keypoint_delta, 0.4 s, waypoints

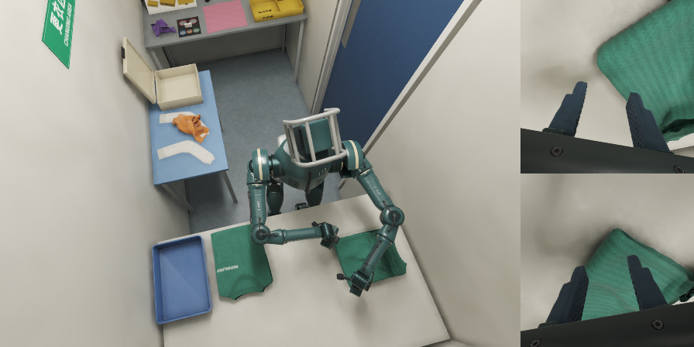R 331 1393 214, 32 95 -5, 47 -11 88, 44. L 433 1390 1, 24 97 -10, 49 -3 87, 44. Base. Camera 1505, -3 92 40, 100 3 0

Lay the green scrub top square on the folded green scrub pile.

R512529499492505517528487482 L487532502537482491500506527 B500500500
